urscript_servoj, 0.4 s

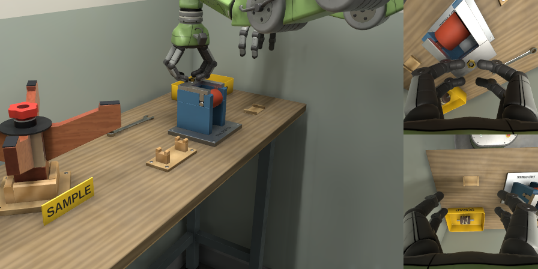R joints 5 -25 70 73 106 164 11, 441 -233 186, 0 0 -100, 1 100 0, 99, tips 19 -58 146, 18 58 147, -18 57 147, -18 -57 147. L joints -26 14 43 45 134 128 30, 538 -25 126, -1 0 -100, 64 77 0, 19, tips 19 18 131, 18 -17 131, -18 -17 131, -18 17 130. Torso joints 787. Base. Camera -32 922 447, 45 -80 -39, -87 -50 3
servoj([0.0954, -0.4312, 1.2155, 1.2755, 1.8466, 2.8596, 0.1944]) # right
rq_move(55) # right
set_thumb([0.019, -0.058, 0.146]) # right
set_index([0.018, 0.058, 0.147]) # right
set_middle([-0.018, 0.057, 0.147]) # right
set_ring([-0.018, -0.057, 0.147]) # right
servoj([-0.4517, 0.2459, 0.7506, 0.7867, 2.3431, 2.2370, 0.5319]) # left
rq_move(217) # left
set_thumb([0.019, 0.018, 0.131]) # left
set_index([0.018, -0.017, 0.131]) # left
set_middle([-0.018, -0.017, 0.131]) # left
set_ring([-0.018, 0.017, 0.130]) # left
set_torso([0.787])
set_base([0.000, 0.000, 0.0000])

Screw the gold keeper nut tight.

set_index([0.018, 0.057, 0.147]) # right
servoj([-0.4195, 0.2650, 0.6345, 0.9324, 2.2994, 2.3056, 1.3734]) # left
set_thumb([0.019, 0.017, 0.131]) # left
set_ring([-0.018, 0.017, 0.131]) # left
set_base([0.000, 0.000, -0.0002])
